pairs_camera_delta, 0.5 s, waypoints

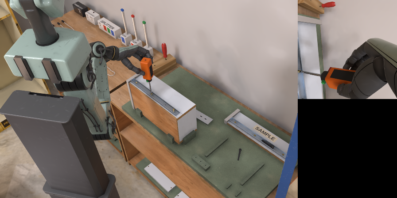R -21 -145 1661, 74 63 23, 40 -69 61, 35, tips 20 28 148, 27 83 150, 6 83 150, -16 83 145. Base. Camera 2252, -13 -69 -71

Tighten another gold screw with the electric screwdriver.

position x=+1 y=+5 z=+3 rotation rx=-0.5 ry=-0.2 rz=+0.4 grip=-15 thumb thumb_x=+1 thumb_y=+41 thumb_z=-15 index index_x=+0 index_y=-25 index_z=-8 middle middle_x=+1 middle_y=-13 middle_z=-4 ring ring_x=+1 ring_y=-4 ring_z=-1
